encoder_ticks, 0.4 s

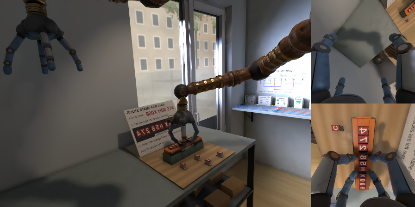R joints 51 72 -104 101 70 -80 99, 649 -243 96, 0 0 -100, 71 -71 0, 64, tips 0 -42 179, 41 0 178, 0 41 178, -41 0 178. L joints -31 107 85 79 -106 -98 40, 763 340 534, 0 0 -100, 0 -100 0, 195, tips 0 110 179, 110 0 179, 0 -110 179, -110 0 179. Torso joints 452. Base. Camera 44 412 483, 78 -60 -18, -62 -78 -8
2634,2871,864,3201,2841,1136,3172,64,0,-42,179,41,0,178,0,41,178,-41,0,178,1693,3270,3010,2948,840,929,2504,195,0,110,179,110,0,179,0,-110,179,-110,0,179,452,0,0,2048

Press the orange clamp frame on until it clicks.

2654,2899,883,3245,2865,1112,3185,94,0,-56,179,58,0,179,0,56,179,-58,1,179,1690,3273,3007,2954,838,929,2501,195,0,110,179,110,0,179,0,-110,179,-110,0,179,451,0,0,2048
